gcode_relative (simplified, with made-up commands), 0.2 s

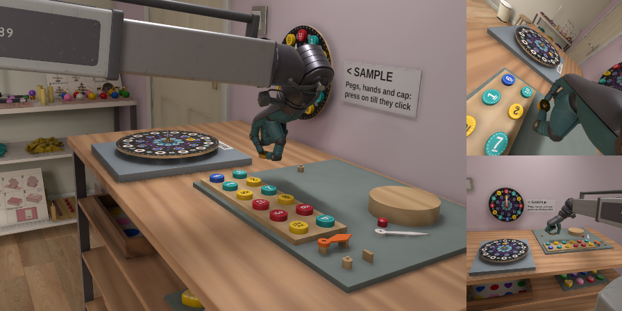R 751 19 67, 0 3 -100, 13 99 3, 3, tips 17 30 104, 19 65 104, 7 32 71, -8 29 64, -17 31 57. Base. Camera 137 -738 350, 55 79 -27, 82 -57 2

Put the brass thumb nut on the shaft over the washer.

G91 G1 X-10.6 Y54.4 Z9.6 A-0.3 B-0.3 C11.2 S0.0
